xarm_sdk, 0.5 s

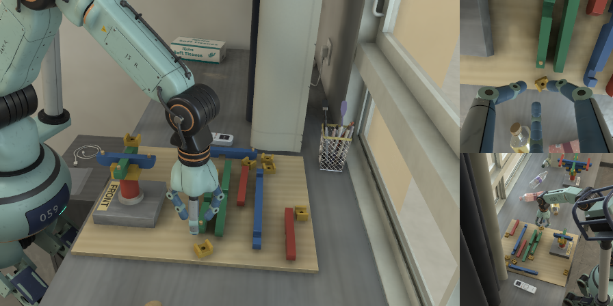R 490 -27 892, 0 0 -100, 100 -8 0, 39, tips 0 -27 146, 24 14 147, -24 14 146. Base. Camera 801 -591 1466, -33 77 -54, 91 41 3
arm.set_servo_cartesian([490.0, -27.4, 891.6, -180.0, -0.2, 85.1])
arm.set_gripper_position(232)
arm.move_thumb(0.0, -26.9, 146.2)
arm.move_index(24.1, 13.7, 146.6)
arm.move_middle(-23.9, 13.6, 146.3)
base.move(0.0, 0.0, 0.0)

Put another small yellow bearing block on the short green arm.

arm.set_servo_cartesian([510.9, -36.8, 860.8, -180.4, -0.1, 82.7])
arm.move_thumb(0.0, -27.0, 146.2)
arm.move_index(24.4, 13.9, 146.6)
arm.move_middle(-23.8, 13.6, 146.3)
